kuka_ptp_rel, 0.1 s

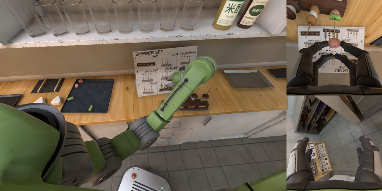R joints 47 -15 49 88 84 130 -15, 215 -616 100, -44 -61 -66, -1 74 -67, 126, tips 18 -74 147, 18 74 147, -18 74 147, -18 -74 147. L joints -34 16 48 74 79 156 65, 575 15 209, 50 27 -82, -48 88 0, 27, tips 19 21 146, 18 -22 147, -18 -9 142, -18 8 142. Torso joints 679. Base. Head 19 52. Camera 103 23 668, 58 21 -79, 33 -94 0

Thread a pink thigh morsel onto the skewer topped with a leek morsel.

L: PTP_REL {A1 0.01, A2 -0.11, A3 -0.82, A4 0.70, A5 0.53, A6 -0.53, A7 0.61}
L: GRIP(12.5)
